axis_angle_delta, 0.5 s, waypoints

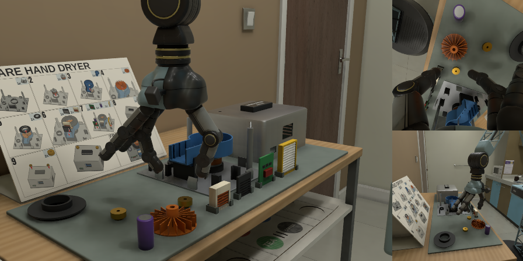R 571 184 107, 1 -1 -100, 88 47 0, 63, tips 0 -52 176, 30 125 157, 0 34 178, -30 124 157. Camera 14 625 339, 73 -64 -24, -66 -75 -1

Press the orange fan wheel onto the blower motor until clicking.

position: -3.0 2.9 -1.6; rotation: 0.05 0.06 1.00 4.4; gripper: 3.8; thumb: 0.0 1.7 0.0; index: 0.0 0.0 0.0; middle: 0.0 -0.8 -0.1; ring: 0.0 0.0 0.0
